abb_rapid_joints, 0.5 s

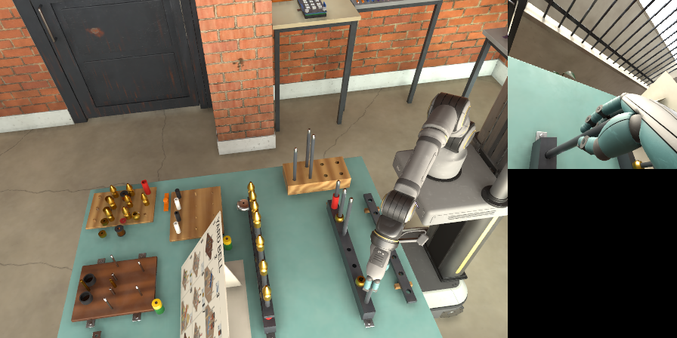R joints -39 35 10 75 -3 33 -3, 456 436 155, 0 2 -100, 64 77 1, 4, tips 13 32 104, 20 48 105, 5 48 105. Torso joints 550. Base. Camera 758 850 1070, -4 -68 -73, -99 12 -5
MoveAbsJ [-38.8,35.2,9.5,74.9,-3.1,32.6,-3.1], vmax, fine, tool0;
g_MoveTo 3.8;
Set_thumb [13.4,31.9,104.0];
Set_index [19.9,48.3,104.8];
Set_middle [4.7,48.2,105.1];
Set_torso [549.8];
Set_base [0.0,0.0,0.0];

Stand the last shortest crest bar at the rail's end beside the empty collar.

MoveAbsJ [-38.9,35.6,9.4,77.1,-3.2,30.1,-3.0], vmax, fine, tool0;
g_MoveTo 0.0;
Set_thumb [13.3,41.2,100.8];
Set_index [19.0,44.3,103.5];
Set_middle [4.6,43.1,102.8];
Set_base [-0.1,0.0,0.0];
